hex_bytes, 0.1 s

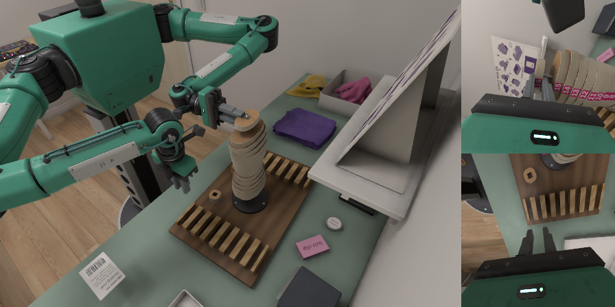R -175 557 466, 0 100 0, 82 0 -57, 21. L -5 416 576, 81 0 -58, 0 100 0, 15. Base. Camera 776, -5 69 73, 100 7 0

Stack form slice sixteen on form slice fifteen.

800800800800800800CF67FF814804800800800BA8800800800
